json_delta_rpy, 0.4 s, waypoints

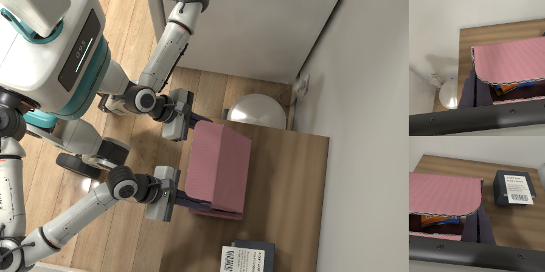R 567 -238 129, 73 13 -67, 16 -99 -2, 2. L 531 -36 130, 74 15 -66, 21 -98 2, 2. Base. Camera 600 -348 1262, -8 24 -97, 94 35 1

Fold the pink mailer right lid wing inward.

{"right": {"position": {"x": -2.1, "y": -0.7, "z": -5.2}, "rotation": {"roll": 0.1, "pitch": -1.6, "yaw": 0.0}, "grip": 0.16}, "left": {"position": {"x": -2.6, "y": 0.2, "z": -5.4}, "rotation": {"roll": 0.4, "pitch": -2.5, "yaw": 0.0}, "grip": 0.00}}
